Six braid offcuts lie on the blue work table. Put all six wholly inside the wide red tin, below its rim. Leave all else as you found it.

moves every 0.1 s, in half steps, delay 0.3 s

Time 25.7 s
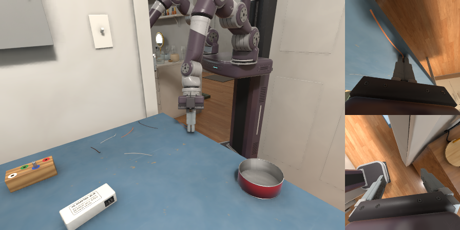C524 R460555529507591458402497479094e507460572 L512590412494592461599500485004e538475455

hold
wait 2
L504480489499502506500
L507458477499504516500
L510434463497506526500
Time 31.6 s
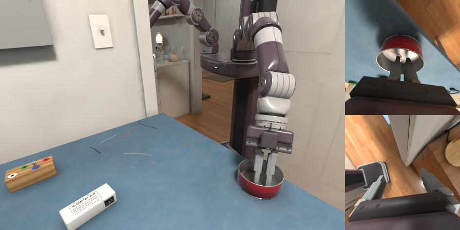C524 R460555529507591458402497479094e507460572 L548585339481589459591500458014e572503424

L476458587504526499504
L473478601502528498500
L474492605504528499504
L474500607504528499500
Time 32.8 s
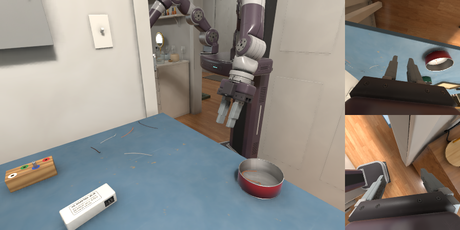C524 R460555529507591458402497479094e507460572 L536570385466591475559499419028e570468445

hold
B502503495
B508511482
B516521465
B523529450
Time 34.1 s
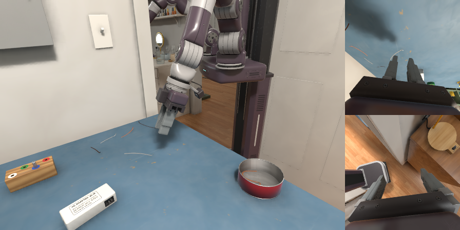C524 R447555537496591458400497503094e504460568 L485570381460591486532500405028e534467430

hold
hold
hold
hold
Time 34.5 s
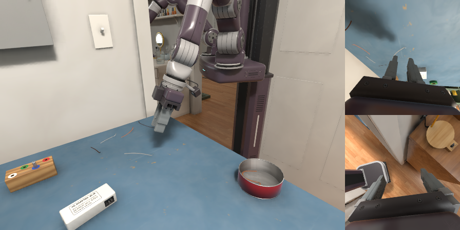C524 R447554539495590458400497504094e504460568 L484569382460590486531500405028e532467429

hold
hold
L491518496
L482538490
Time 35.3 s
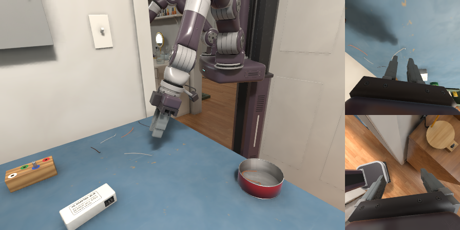C524 R447555538496591458400497504094e503460568 L481574380460591487531500405028e530471427

L498530500
L500520502500498502492
L502514502
L502510502500500500487
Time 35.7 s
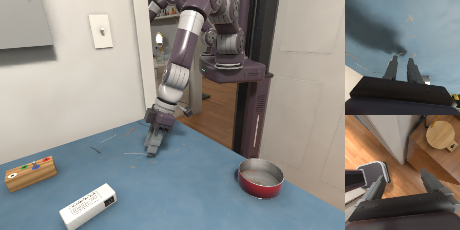C524 R447555538496591458400497504094e503460568 L477585377460591487532500405028e526481423

L502508500
L502506500
L502504502
hold
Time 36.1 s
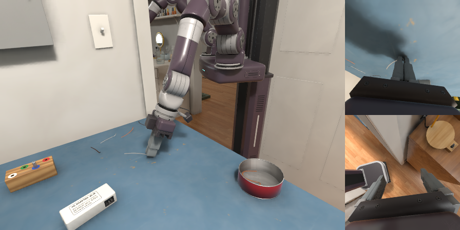C524 R447555538496591458400497504094e503460568 L477589377460591487532501405004e525484422

hold
L502504502500500500497
hold
hold
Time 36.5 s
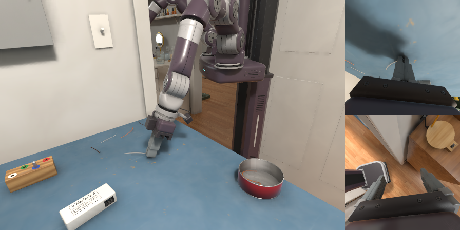C524 R447555538496591458400497504094e503460568 L477590377460591486532500405004e525485422

hold
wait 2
L513488499
L524468493
L538444483500492500500
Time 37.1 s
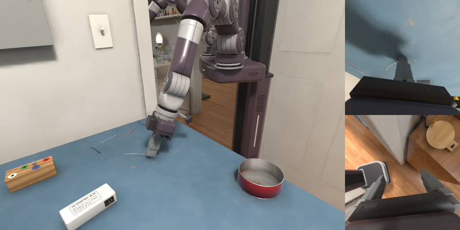C524 R447555538496591458400497504094e503460568 L477590377460590486532500405000e525485422

L549430480500484500500
L554420474500480500500
L557418473500480500500
L559418473500480498500
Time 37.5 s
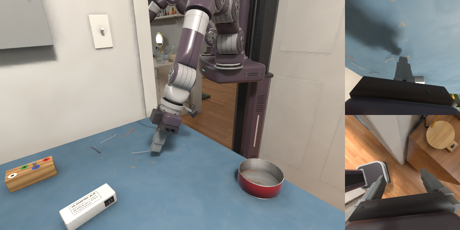C524 R447555538496591458400497504094e503460568 L483582374460591485536500407000e529480422

L561420472500480498500
L568428467500480498500
L575438462500478500500
L584454460500478500500
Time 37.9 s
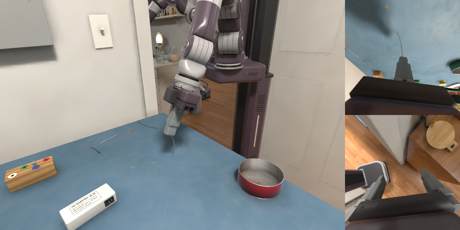C524 R447555538496591458400497504094e503460568 L495565368463590479550500413000e537467426

L590470459500480498500
L593486456500480498500
L595496456500478500500
L597500455500478500500
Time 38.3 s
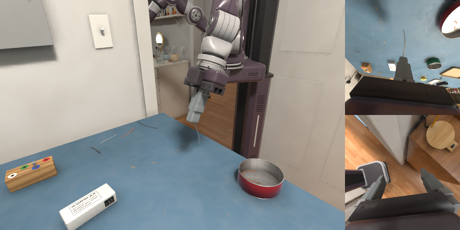C524 R447555538496591458400497504094e503460568 L512553360466590473562500422000e547460428

L595500456500478498500
L588500461498480498500
L576500467498480500500
L556498475498480500500
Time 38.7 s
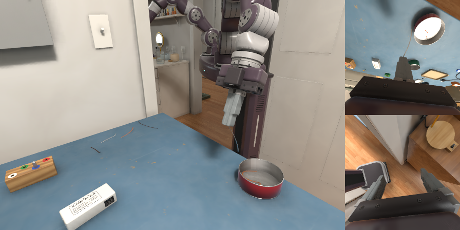C524 R447555538496591458400497504094e503460568 L532553350471591469574501432000e555461425

L538498485500482498500
L522496492500488498500
L511498498500494500500
L504498501498496500500
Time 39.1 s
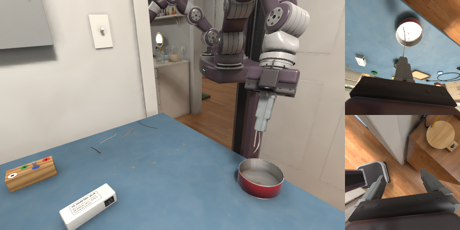C524 R447555538496591458400497504094e503460568 L546553343476591465583500444000e561463422

hold
hold
hold
hold
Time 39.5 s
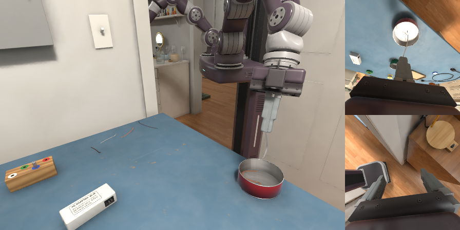C524 R447555538496591458400497504094e503460568 L548553343478591464585500448000e562463421

hold
hold
hold
hold
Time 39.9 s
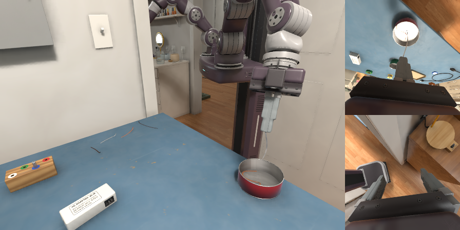C524 R447555538496591458400497504094e503460568 L548553343478591464585500448000e562463422

hold
hold
hold
hold
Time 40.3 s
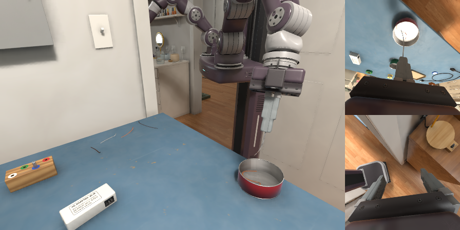C524 R447555538496591458400497504094e503460568 L548553343478591464585500448000e562463422

hold
hold
hold
hold
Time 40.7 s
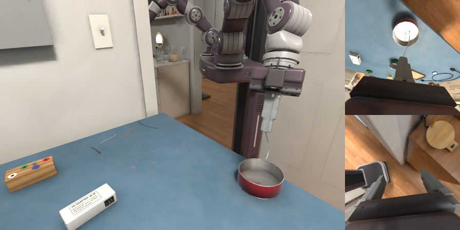C524 R447555538496591458400497504094e503460568 L548553343478591464585500448000e562463422

hold
hold
hold
hold
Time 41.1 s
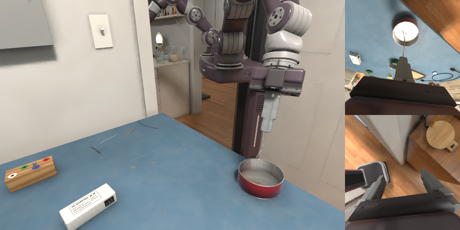C524 R447555538496591458400497504094e503460568 L548553343478591464585500448000e562463422

hold
hold
hold
hold
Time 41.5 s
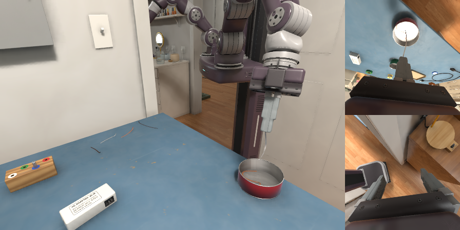C524 R447555538496591458400497504094e503460568 L548553343478591464585500448000e562463422

hold
hold
hold
hold
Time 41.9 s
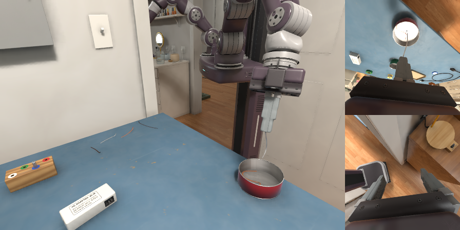C524 R447555538496591458400497504094e503460568 L548553343478591464585500448000e562463422

hold
hold
hold
hold
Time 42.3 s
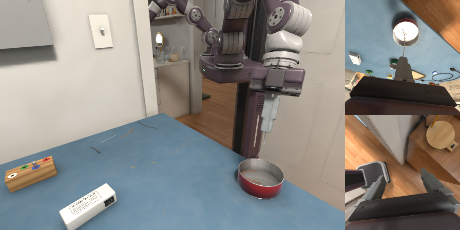C524 R447555538496591458400497504094e503460568 L548553343478591464585500448000e562463422

hold
hold
hold
hold
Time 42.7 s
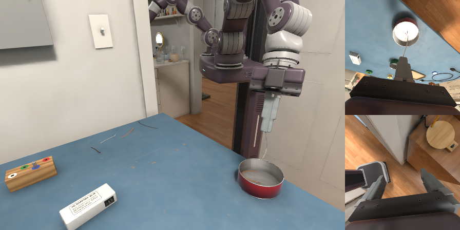C524 R447555538496591458400497504094e503460568 L548553343478591464585500448000e562463422

L500510492
L497526485
L498544489
L501554496
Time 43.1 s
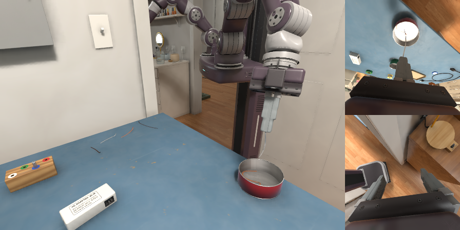C524 R447555538496591458400497504094e503460568 L548553342478591464585500448000e562463422

L502564500
L502568502
L502570502
L502568502
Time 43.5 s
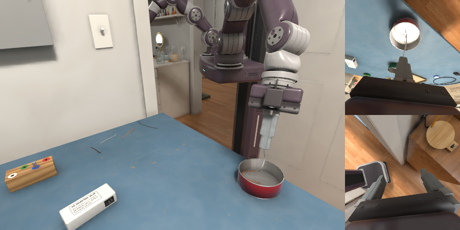C524 R447555538496591458400497504094e503460568 L547564340478591464585500448000e562469417

L502560502
L503550505
L502536502
L502524502500500500514
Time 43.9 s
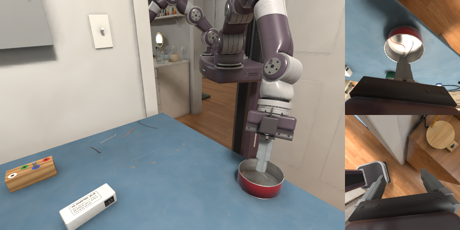C524 R447555538496591458400497504094e503460568 L547579340478591464585500448000e561479412

L502512502
hold
hold
hold
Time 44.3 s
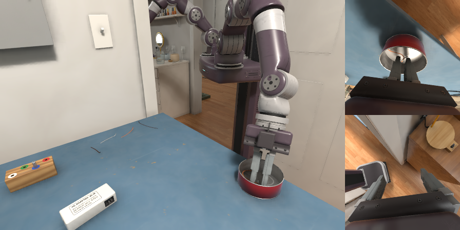C524 R447555538496591458400497504094e503460568 L547587340478591464585500448014e561485409

hold
hold
hold
hold
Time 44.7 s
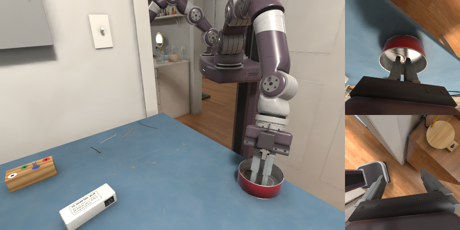C524 R447555538496591458400497504094e503460568 L547587340478591464585500448014e561485409

L502474502
L499450504500502500500
L489428516500512500500
L475420532500522500500
L456436554500526500500
L440460575500528500500
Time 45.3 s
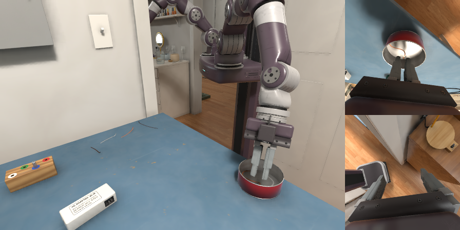C524 R447555538496591458400497504094e503460568 L546580340478591464584500446014e561482410

L429480585502528500500
Re500500498 L427494587502528500504e469468532
L428500589502528500500
L428500589502528500507
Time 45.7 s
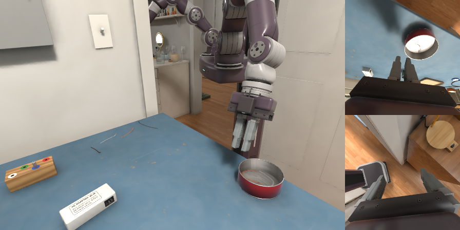C524 R447555538496591458400497504094e503460568 L536569353472591469573499431014e558470419

L428498589502528500500
L430498590502530500500
L430500590502530500500
L430500590502528500504
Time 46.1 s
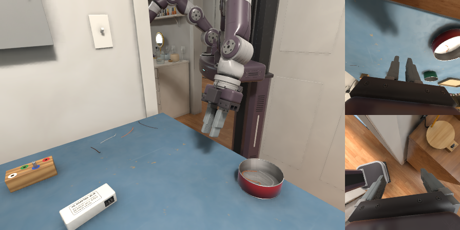C524 R447555538496591458400497504094e503460568 L520569371467591475558499418021e551464427

L430500590500528500500
L428498591500528500503
L430498590502528500500
L430498590502528500500
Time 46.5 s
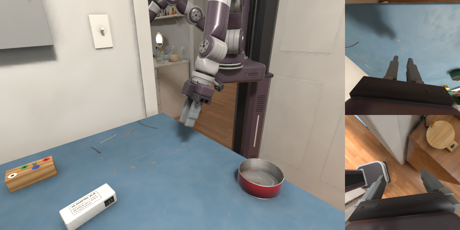C524 R447555538496591458400497504094e503460568 L505569390463591483540499408025e545461436

L430500590502528500500
L430500590502528500500
L431500588502528500500
L433498586502530500500
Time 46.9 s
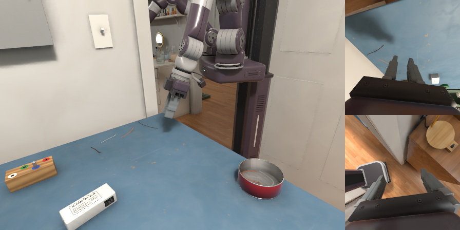C524 R447555538496591458400497504094e503460568 L489570409461592491520499402028e537460444

L438498581502530500500
L447498571502528500500
L461498549502524502500
L477498532502518502500
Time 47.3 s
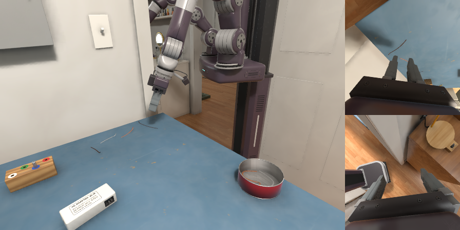C524 R447555538496591458400497504094e503460568 L474570428461592500499499400028e529460451

L490498518502512500500
L496498507
hold
hold
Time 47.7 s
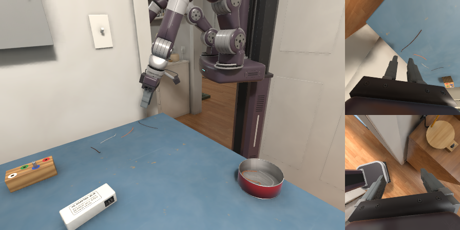C524 R447555538496591458400497504094e503460568 L467570437462592506484500401028e524461454

hold
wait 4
L487516503
L472536506e463532492
L462552508e453542490
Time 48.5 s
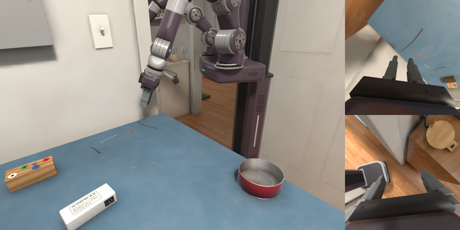C524 R447555538496591458400497504094e503460568 L466570437462592507483501401028e524461454

L460556508498498502500
L470550506
L485540505
L496530501
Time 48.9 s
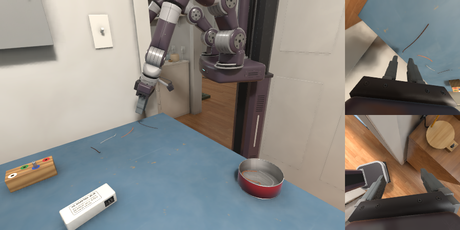C524 R447555538496591458400497504094e503460568 L460579439462592507483501401028e517467453

L502520500500500500492
L502514500
L500510500500500502487
L502510502
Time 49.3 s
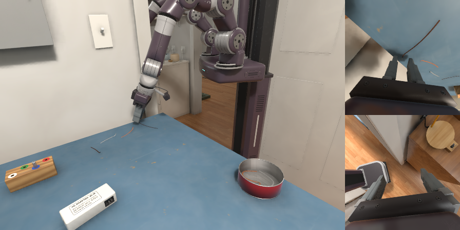C524 R447555538496591458400497504094e503460568 L456587439462592506483500401027e512476452

L504508503
hold
hold
hold
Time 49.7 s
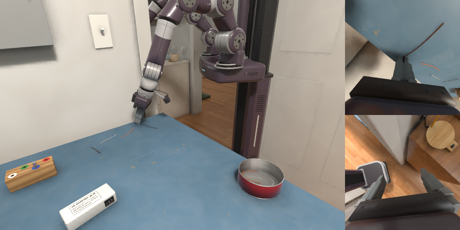C524 R447555538496591458400497504094e503460568 L456590439461592506483500401004e512478452

L502502500500500498497
hold
hold
hold
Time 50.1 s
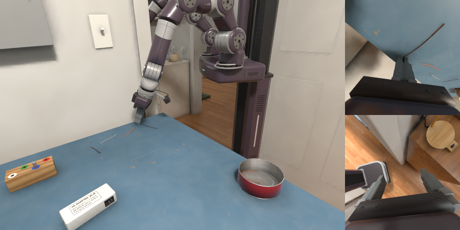C524 R447555538496591458400497504094e503460568 L456590439461592506483500401004e512479452

hold
hold
L515492489
L528478475500498500500
L541460459500490502500
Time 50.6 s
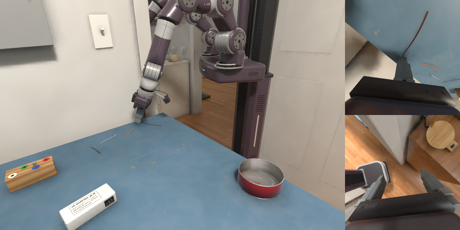C524 R447555538496591458400497504094e503460568 L456590439462592506483500401000e511479452

L552450447500482502500
L557446440500478500500
L560444437500476500500
L560442435500474500500
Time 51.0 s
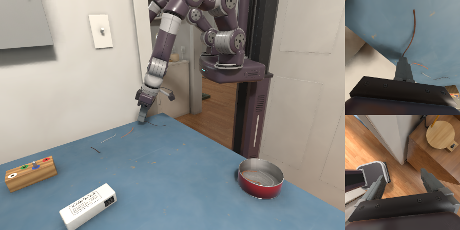C524 R447555538496591458400497504094e503460568 L463585432461592504488500401000e516475450

L560442435500474500500
L562442435500476498500
L562442435498476498500
L563442433498474500500
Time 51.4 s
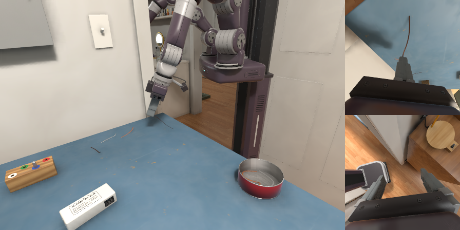C524 R447555538496591458400497504094e503460568 L475572418460591497506500400000e527465447

L563444433500474500500
L565450434500476500500
L566458430498476500500
L568468426498474498500
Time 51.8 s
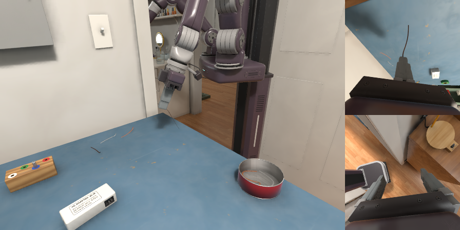C524 R447555538496591458400497504094e503460568 L489560404460591490525500403000e537456445

L573476425500474498500
L573488423498474500500
L575496422498474500500
L575498424498476500500
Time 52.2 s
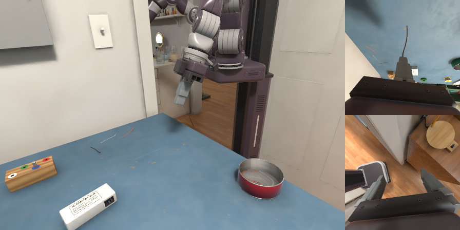C524 R447555538496591458400497504094e503460568 L503552388463591483542500409000e545452443

L575498424498476500500
L575500422498474500500
L575500422498474500500
L575500422498474500500
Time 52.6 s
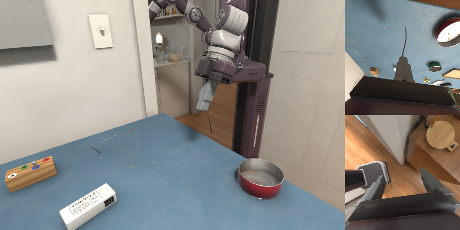C524 R447555538496591458400497504094e503460568 L519552371466591477557500418000e551454437

L575498424498474500500
L569498431498474500500
L562500439498474500500
L546498456498476500500
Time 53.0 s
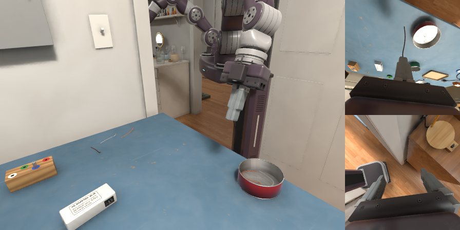C524 R447555538496591458400497504094e503460568 L535552354471591471571500430000e557458428

L530498472498478500500
L517496485498486500500
L509498494498492500500
hold
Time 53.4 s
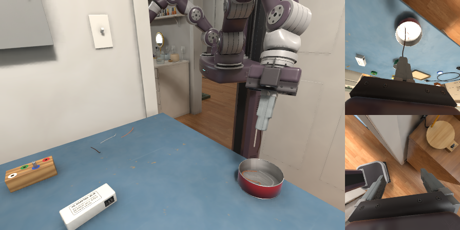C524 R447555538496591458400497504094e503460568 L546552343476591466583500444000e562463422

hold
hold
hold
hold
L500510492
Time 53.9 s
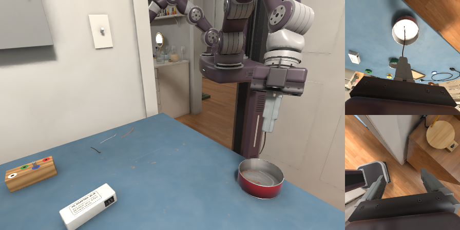C524 R447555538496591458400497504094e503460568 L548552341478591464586500448000e562464421

L498524481
L498542481
L499556485
L501566494
L503570505
L504572509
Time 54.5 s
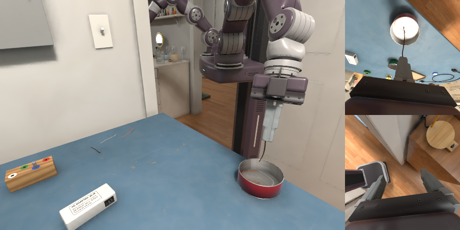C524 R447555538496591458400497504094e503460568 L547558338478591464586500448000e562468417

L504570511
L504562509
L505552507
L503538505
